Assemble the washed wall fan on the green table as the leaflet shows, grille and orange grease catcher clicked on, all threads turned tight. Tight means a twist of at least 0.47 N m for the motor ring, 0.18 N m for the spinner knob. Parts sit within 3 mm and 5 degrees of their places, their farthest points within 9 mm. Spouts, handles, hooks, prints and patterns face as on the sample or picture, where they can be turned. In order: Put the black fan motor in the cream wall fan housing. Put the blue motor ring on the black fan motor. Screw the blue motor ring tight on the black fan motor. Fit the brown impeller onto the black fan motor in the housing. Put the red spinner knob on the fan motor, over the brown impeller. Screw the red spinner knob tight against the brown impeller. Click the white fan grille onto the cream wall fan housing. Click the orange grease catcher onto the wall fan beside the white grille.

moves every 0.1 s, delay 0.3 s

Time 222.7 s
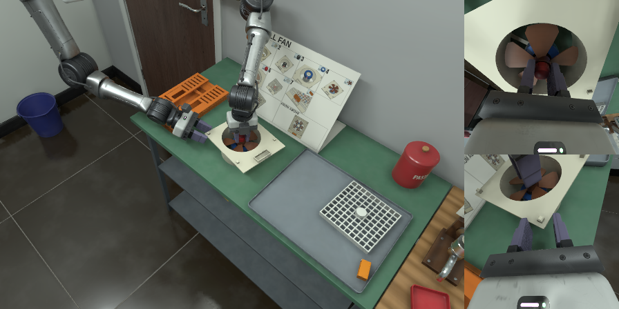C551 R478722453589537474472500404039e364686497 L507722450500600500599500510025e518636520

hold
hold
hold
L499500500500504500500
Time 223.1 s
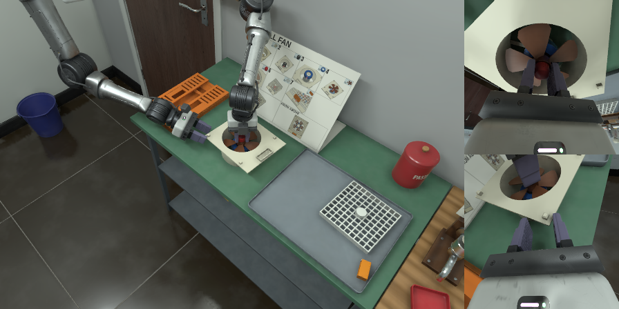C551 R477722453589537474472500404039e363686497 L507722449500600499600500506025e518637521

L499500500500509500500
L500500500500512500500e500496497
L500500500500513500500
R500500499 L500500500500513500500
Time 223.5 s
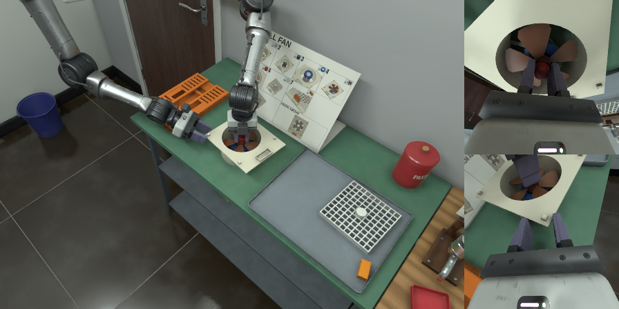C551 R478722453589537474472500404038e364686497 L507722449500600499600500501025e518637521

L499500501501514500500
L499500502501510500500
hold
hold
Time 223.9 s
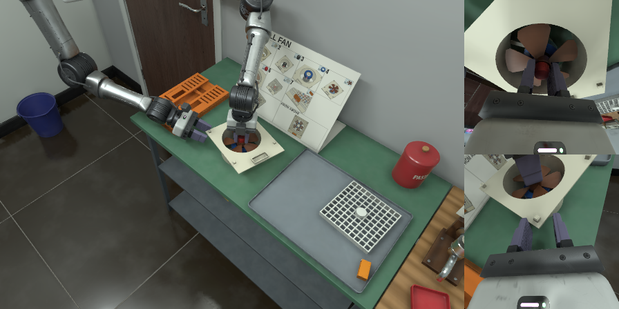C551 R478722454589537475473500404039e363686497 L507722449500600499599499484025e518636520

L499500503501503500511
hold
hold
hold
hold
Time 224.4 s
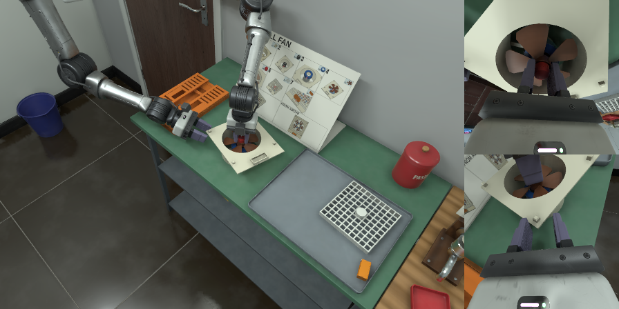C551 R478722454589537475473500404038e363686497 L507722449500600499598499479028e518636520

hold
R494500500 L500496500500503500503
R483499501 L500488500500509500500
R471497499500500502500 L501482499500516500505
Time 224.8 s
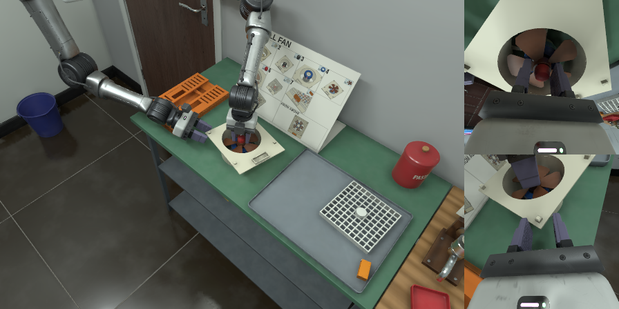C551 R478722453589537474472500404038e364686497 L507722449500600500597500478036e518636520

R464493494501499503500 L503478499501521499500
R462489487501499504500 L507481499503524497500
R462488484501499504500 L512489498505525495500
R461488484501499505500 L515496498507525493500
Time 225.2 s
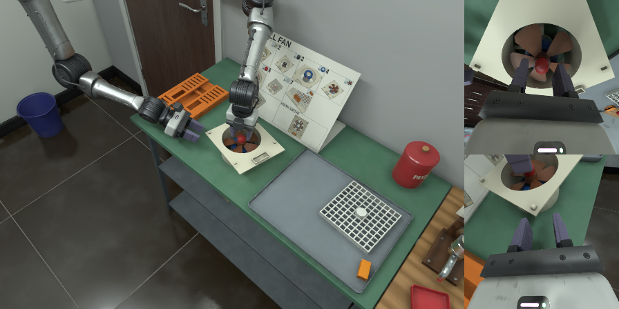C551 R469721453588539474472500404038e357688499 L508716449501600500592499461044e520633521

R460488483501499505500 L517499498508524492500e494492487
R461487483501499505500 L517500497508524492503
R462487483501499504500e464492481 L519500497507524492500
R462488484501498504500e464489480 L518500497506524491500
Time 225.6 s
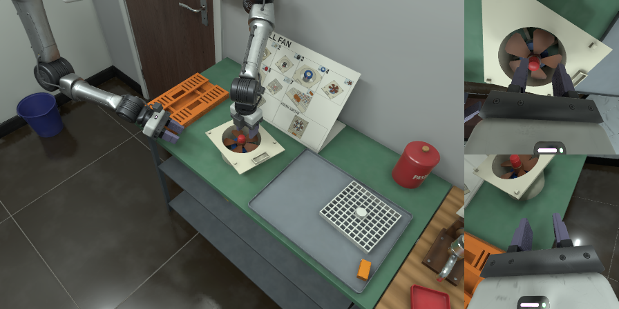C551 R452716447586546476474499404038e342689496 L513712449510599506571497430044e520629518

R461488484501498505500e466489483 L518500496505524490500
R461487484502499505500e467488484 L518500495504524490500
R461488484502499505500 L519500496502525489500
R461488483501499505500 L519499496501525489500
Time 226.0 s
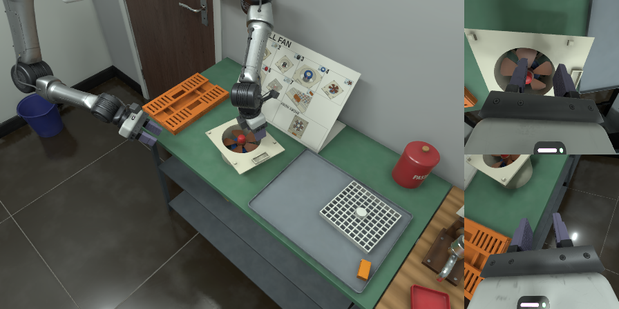C551 R435711440583552479476499403038e327686489 L521712447526596510542498409047e517627514

R462488483501499504500 L518499495500524489500
R462488484501499504500 L517499494500523489500
R461488484501499505500 L515500495500522490500
R467489486501499504500 L513500496500518492500
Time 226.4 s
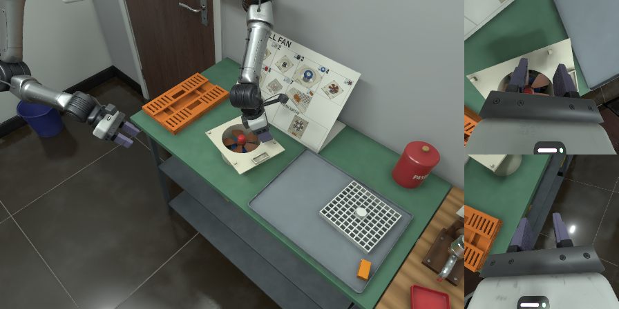C551 R418705433579558481477499403038e312681482 L529712445543590500505498400047e518625513

R476492489501499503500 L511500498500513494500
R485495493 L506500499500508496500
R493498497500500501500 L502500499
hold
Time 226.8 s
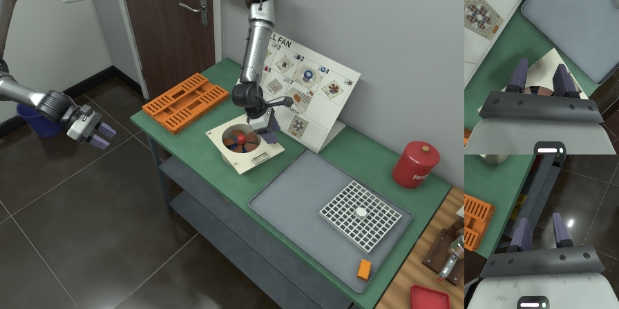C551 R403700426576563483478499402038e299672477 L535712443553584486475499403047e519624515

hold
hold
L500500500 B502501500
B509504500
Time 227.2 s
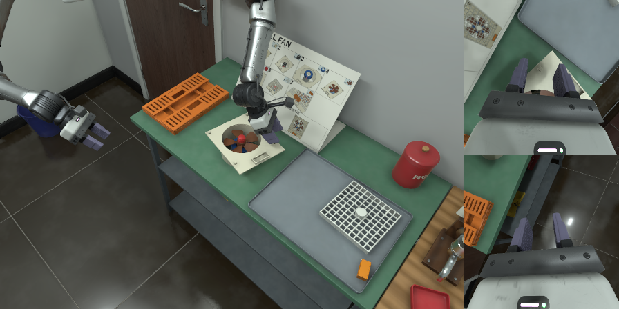C551 R400699425575564483479499402038e296670476 L536712443554582483470500404047e520624515

B519508500
B529512500
L502498498 B538516500
B545520500
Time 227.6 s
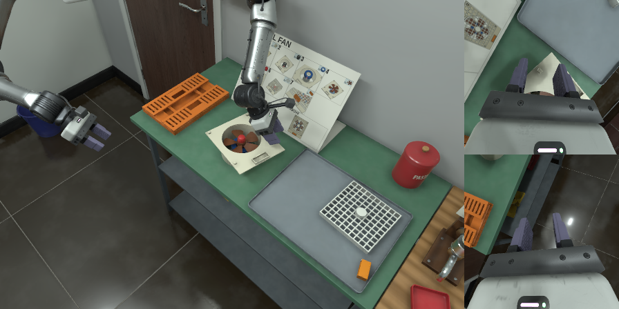C551 R401700424575564483479500402038e297670475 L538712442554583483471500404047e521624514

B551523500
B556524500
B560525500
B562527500
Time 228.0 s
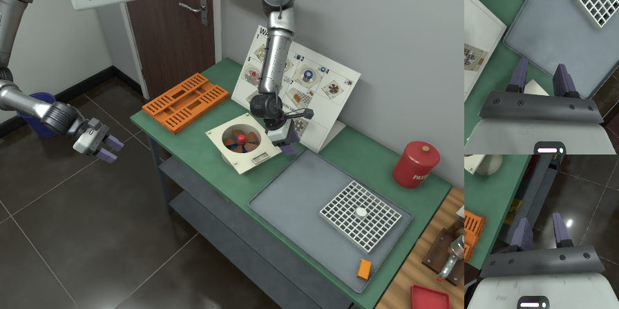C551 R415699411575564483479499402038e309670464 L552712429554583483471500404047e533624503

B562527500
B561526500
B558525500
B553523500
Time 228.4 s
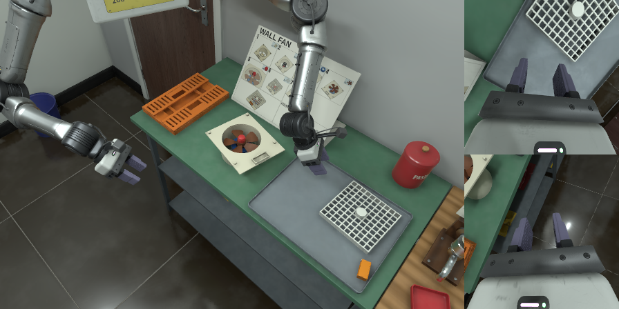C551 R439699389575564483479499402038e335670440 L576712406554582483471500404047e559624479

B546520500
B539517500
B530513500
R499500501 B522509500
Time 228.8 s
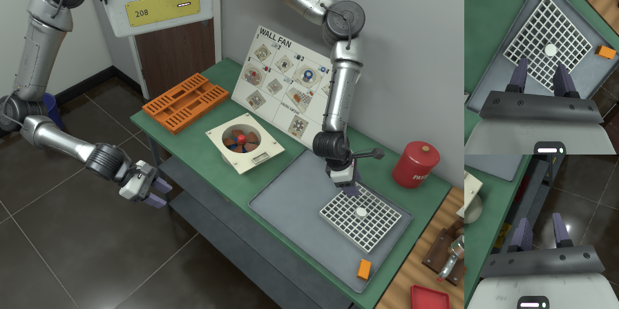C551 R456699372575564483479499402038e350670426 L592711390554582483471500404047e573624465

B512505500
hold
hold
hold
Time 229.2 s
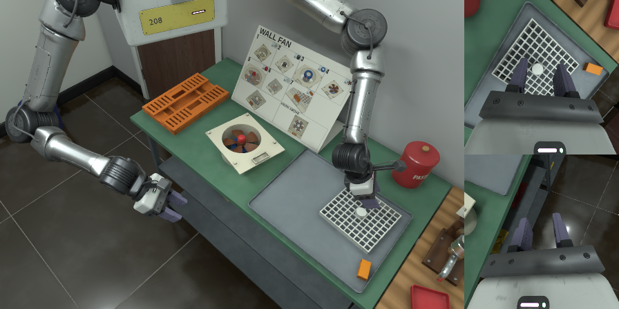C551 R466699363575564483479499402038e361670415 L602711381554582483471500404047e584624454

hold
hold
hold
hold
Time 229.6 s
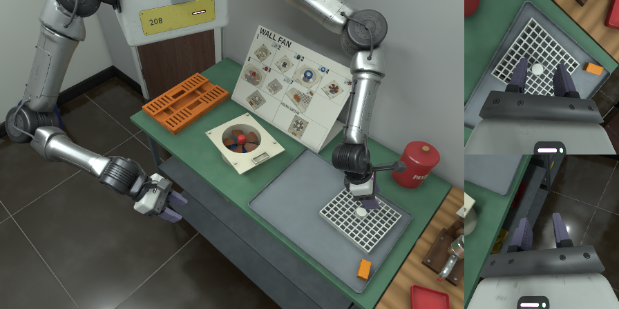C551 R465699364575564483479499402038e361670415 L602712381554583483471500404047e585624454

L501511500
L502521501500501500500
L500523501
L501517501500501500500
L501510500
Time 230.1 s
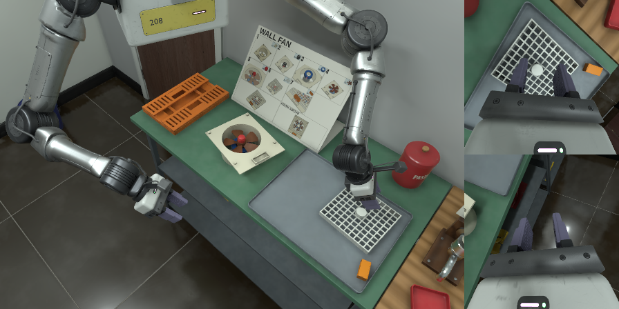C551 R466699363575564483479499402038e362670415 L602715381554583483471500404047e584627453

L501505500
hold
hold
hold
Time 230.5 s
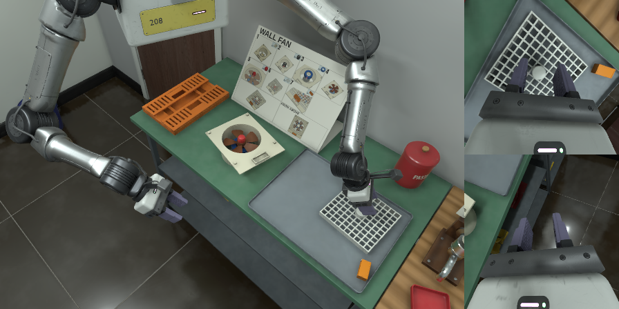C551 R465699363575564483479499402038e362670415 L602721382554583483469500405047e582631452

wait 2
L500510500
L500519499500501500489
L498522500
L499518500500500500500
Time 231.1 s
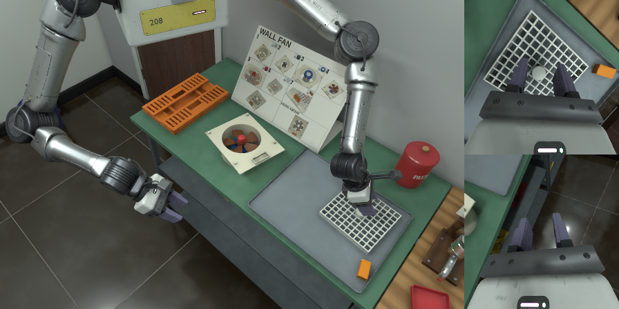C551 R465699364575564483479499402038e362670415 L603722382554583482469500405047e582631452

L500510500
hold
hold
L501500500500500500487
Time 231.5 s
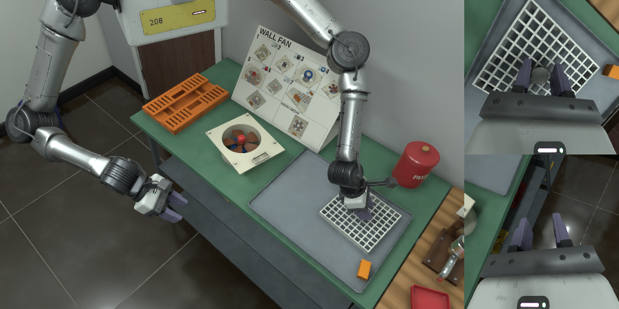C551 R465699364575564483479499402038e362670415 L602730382553583482469500405036e577637451

hold
L500500500
hold
L500500500500500500492
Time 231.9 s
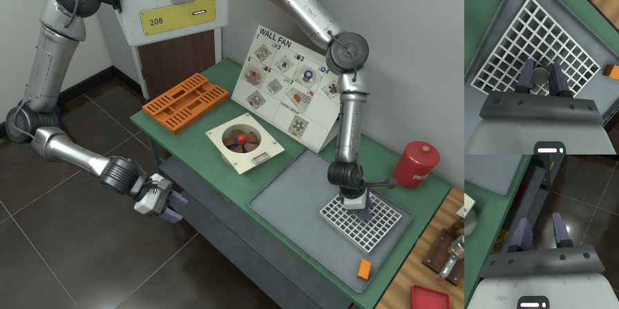C551 R465699364575564483479499402038e362670415 L602730381553583482469500405030e577638450

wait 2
L500487500
L498474501
L491465504e520471508
L479464509500501500500
L465469514501502500500
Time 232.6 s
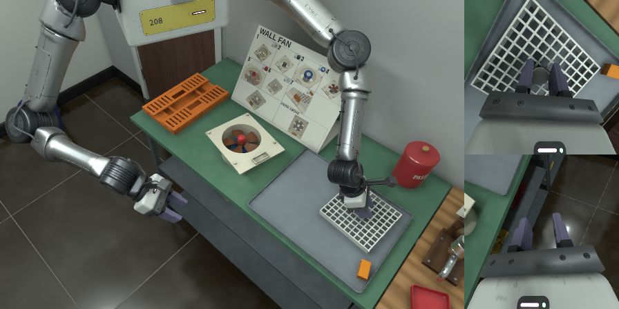C551 R465699364575564483479499402038e362670415 L602725382554583482469500405029e580633452

L455477519501502500500
L451480521500502500500
L451480521500502500500
L452481522500502500500e502491499
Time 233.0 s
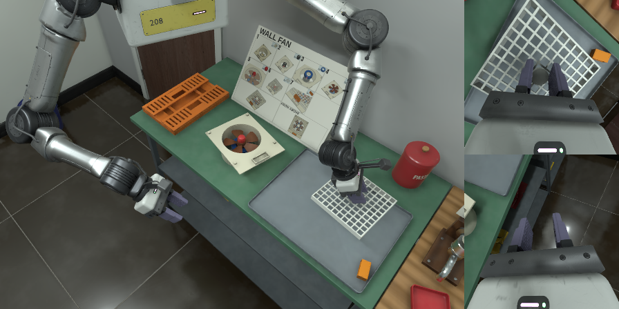C551 R466699363575564483479499402038e362670415 L588712387553583481467500406029e587623456

L452483523500502500500
L452486526501503500500
L453489530
L454492533501502500500
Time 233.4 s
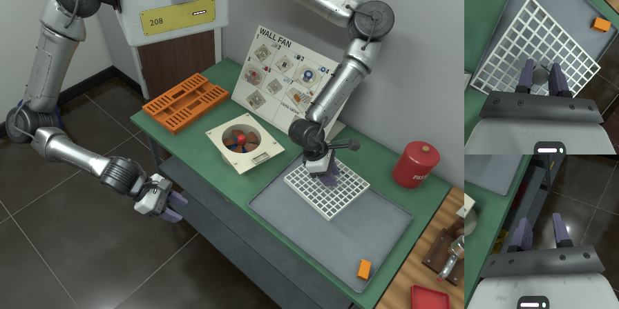C551 R465699363575564483479499402038e362670415 L570704396553582479464499407029e589620457

L456495535500502501500
L457497538500502501500e492510493
L458499539500503500500
L459500539
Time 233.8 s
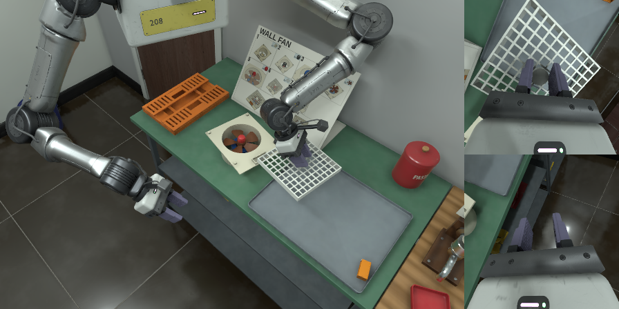C551 R465699363575564483479499402038e362670415 L550699409552583478461500408029e588621456

L460500539501502500500
L460500540501502500500
L460500539500502500500
L461500537500502500500
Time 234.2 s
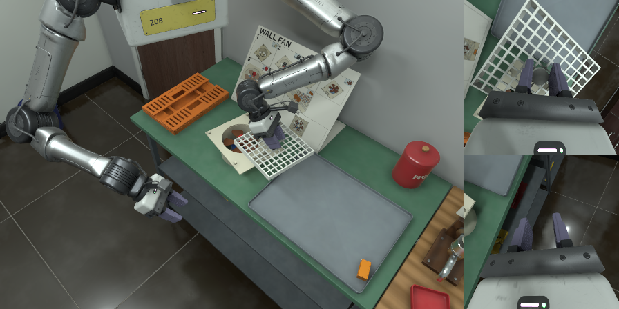C551 R465699363575564483479499402038e362670415 L532698426551583476458499409029e583627452

L465500534501502500500e470527487
L476505524e477519490
L488510512
L496509504500500500500
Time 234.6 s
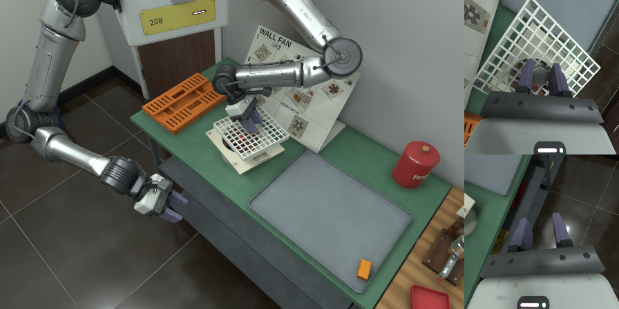C551 R465699364575564483479499402038e362670415 L515698442550583474455500411029e573639448

L499504501
hold
L500501501
hold
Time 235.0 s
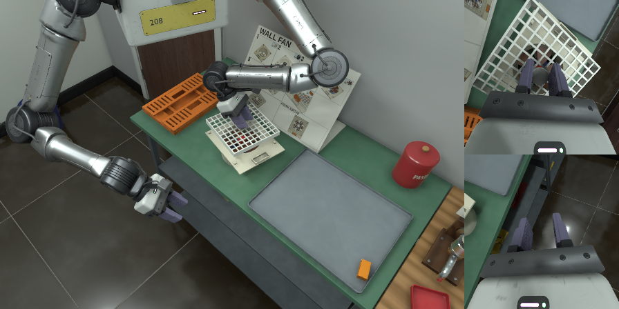C551 R465699364575564483479499402038e362670415 L510701447550583474454500411029e566646445

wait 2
L500501499
L500503499
L500505500
L500506500500499500500
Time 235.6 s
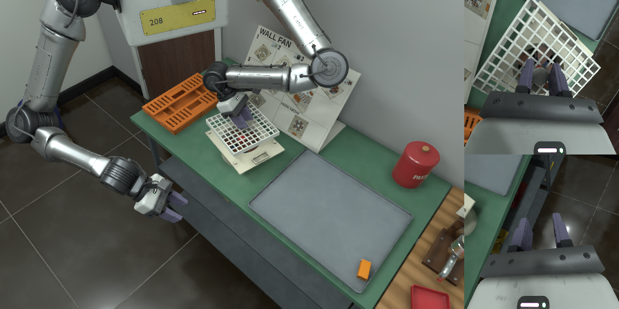C551 R465699363575564483479499402038e362670415 L510702448550583474454500411029e566646446

L500506500
L500505499
L500505499500499500500
L500505500
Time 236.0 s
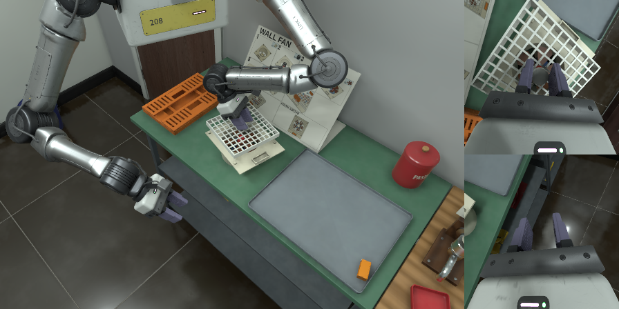C551 R465699364575564483479499402038e362670415 L510704447550583475454500411029e566647446

L499505500
L500506500
L500506500
L500505500
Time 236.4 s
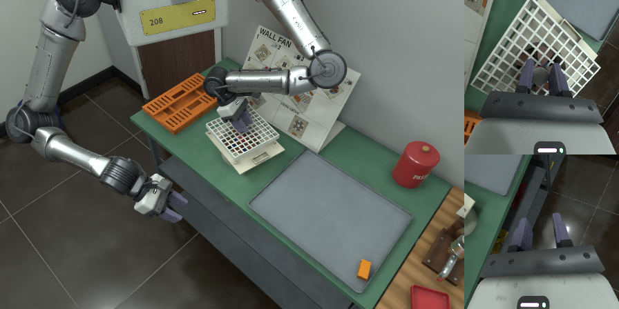C551 R465699363575564483479499402038e362670415 L511706447550583475456500410029e565648447

L500505500
L500505500
L500504500
L500504500
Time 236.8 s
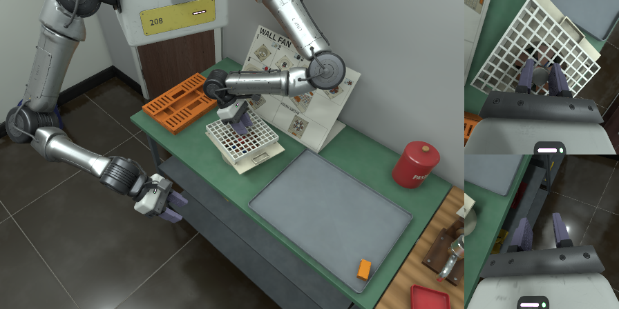C551 R465699364575564483479499402038e362670415 L510709447550583475456500410029e565649447

L500504500
L500504500
L500505501
L500505501
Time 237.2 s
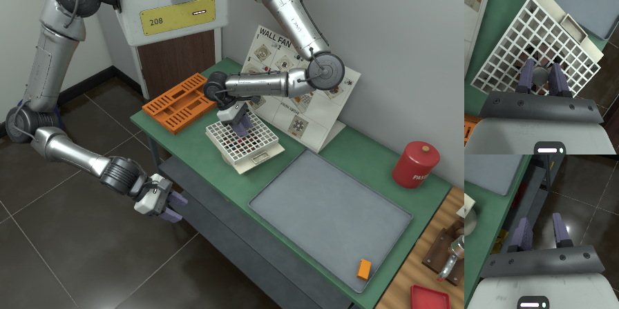C551 R465699363575564483479499402038e362670415 L510710447550583475456500410029e565649447

L500505501
L499507501
L499510501
L499512501
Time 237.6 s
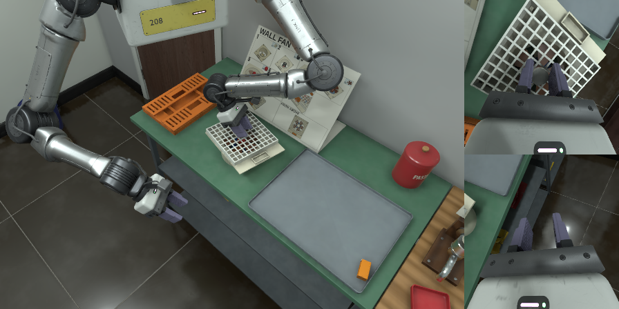C551 R466699363575564483479499402038e362670415 L510712447550583475455500410029e564650448

L499514501
L499517502
L498500501
L497501501500500500500
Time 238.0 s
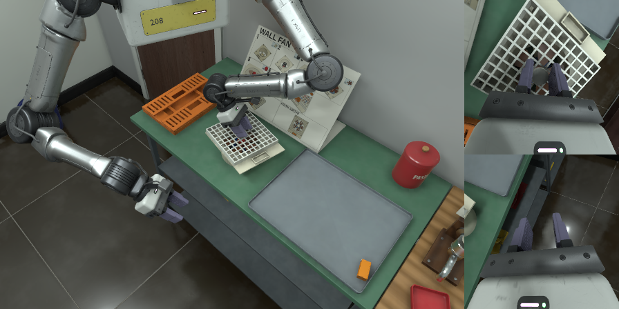C551 R466699363575564483479499402038e362670415 L510712447551582475456500410029e564651448

hold
R501499499
hold
hold
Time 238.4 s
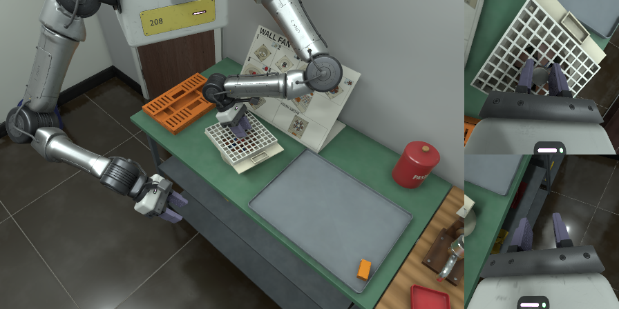C551 R465700364575564483479499402038e362670415 L510712447551582475455500411029e564651448

L500500500
hold
hold
hold
L500500500500500500510
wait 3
L500500500500500500510
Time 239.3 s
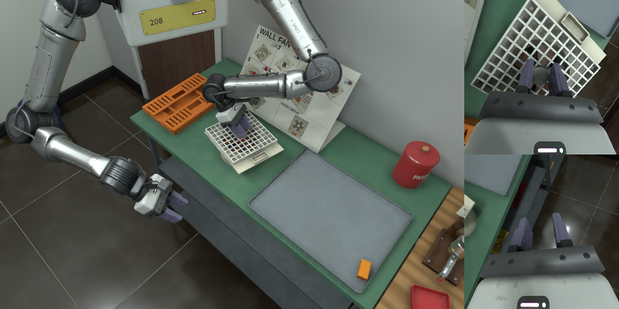C551 R465699363575564483479499402038e362670415 L510712447551582475455500411029e564651448

L500493499
L501482498500500500506
L509480487500500499500
L520487470499500497505
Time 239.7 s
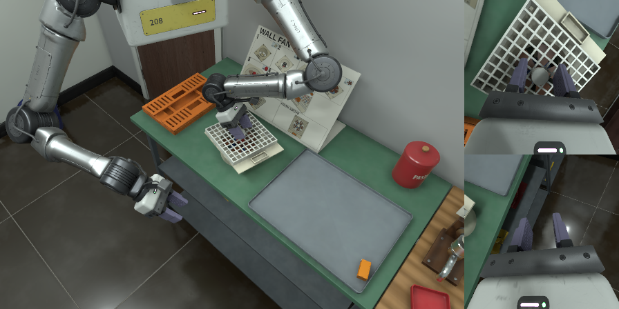C551 R465699363575564483479499402038e362670415 L510712447551582475455500411047e564651448

L527494458498499497500
R500500500 L530498454498499496505
L530500454498500496500
L530501454498500496503
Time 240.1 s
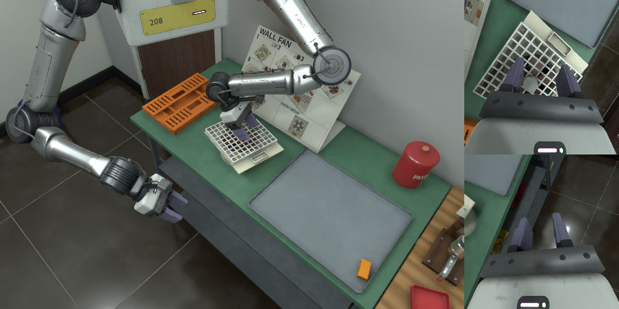C551 R465699363575564483479499402038e362670415 L515705439553581474455500410058e567645446

L530502454497500496500e506480495
L529504454497500496500e503483494
L528506454498500496500
L529509455498500496503
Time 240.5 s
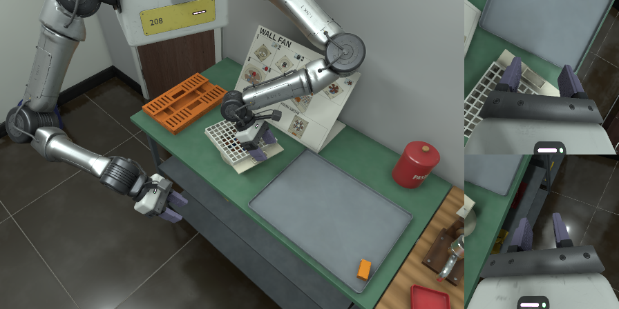C551 R465699364575564483479499402038e362670415 L528705419558577472456500410066e573634445

L528513456498500496500
L527516456498500497500
L526518457498500497500
L527520458498500496500e484509490
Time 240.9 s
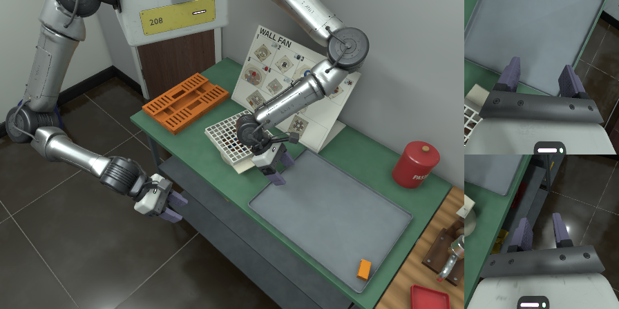C551 R465699364575564483479499402038e362670415 L541708399563572470457500410069e573629442

L526521459498500496500e480510488
L523519461498501497500
L519516468498501498500
L514512478498500498500
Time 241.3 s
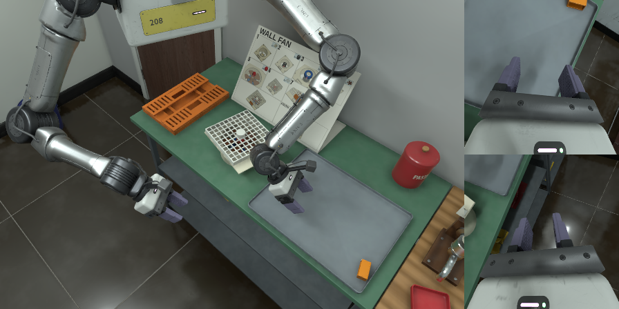C551 R465699364575564483479499402038e362670415 L553716380567568469457500410069e568632439

L507508488
L501504496
hold
hold
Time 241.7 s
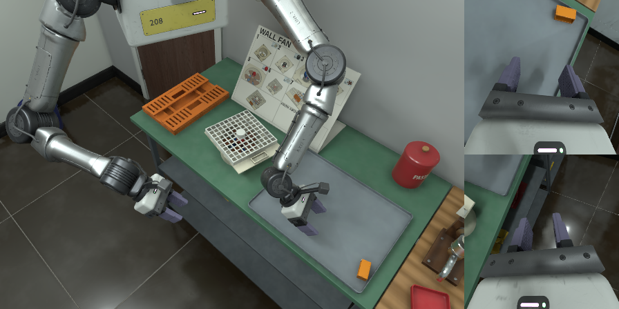C551 R465699364575564483479499402038e362670415 L561722367569564467457500410069e560637435

B501501500
B509504500
B522509500
B535515500
B546520500
